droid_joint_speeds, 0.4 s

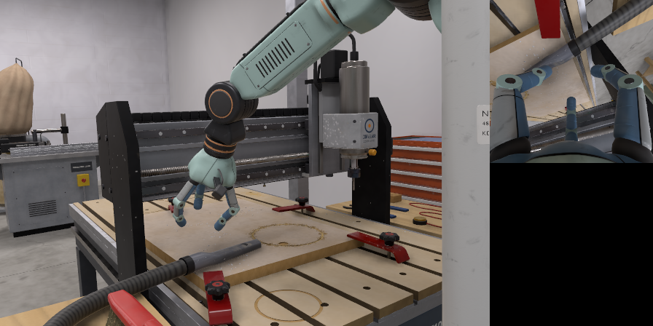R joints -63 35 84 -16 33 -12, 314 593 149, 24 36 -90, 4 92 38, 68, tips 0 -42 146, 36 21 147, -36 21 147. Torso joints 285. Camera -453 334 359, 97 20 -13, 20 -98 -3

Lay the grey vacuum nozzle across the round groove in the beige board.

[0.01, 0.16, -0.13, 0.29, 0.02, 0.44, 0.52, 0.000, 0.000, 0.000, 0.000, 0.000, 0.000, 0.000, 0.000, 0.000, 0.000]
